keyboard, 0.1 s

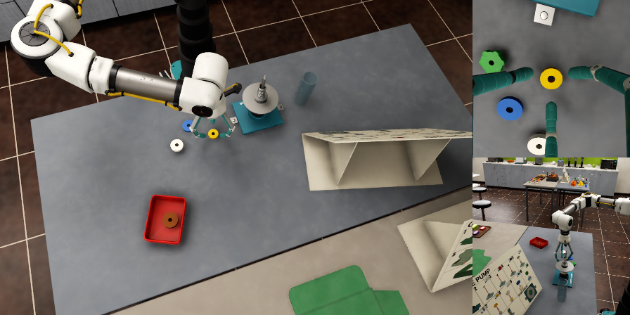R -33 937 467, 0 100 0, 4 0 -100, 50, tips 0 -32 200, 27 15 200, -27 16 199. Base. Camera 1791, 4 93 37, 100 -4 0

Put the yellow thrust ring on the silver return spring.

> f4
